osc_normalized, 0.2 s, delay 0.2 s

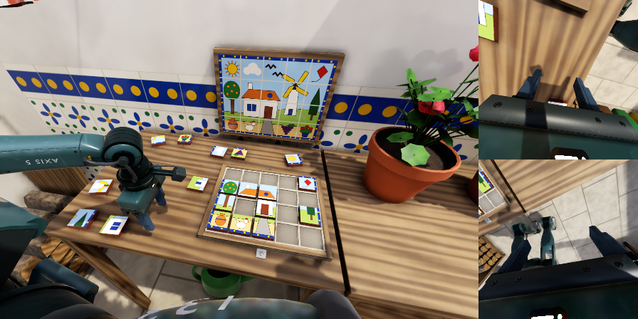R 303 -286 1081, 0 0 -100, 0 -100 0, 110. L 304 335 857, 1 0 -100, -97 -25 -1, 61. Base. Head 22 41. Camera 107 31 1297, 70 28 -66, 37 -93 0

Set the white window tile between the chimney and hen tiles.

[0.000, 0.000, 0.000, 0.000, 0.000, 0.000, -1.00, -0.098, 0.215, -0.031, 0.000, 0.000, 0.000, -0.11, 0.000, 0.000, 0.000, 0.000, 0.000]
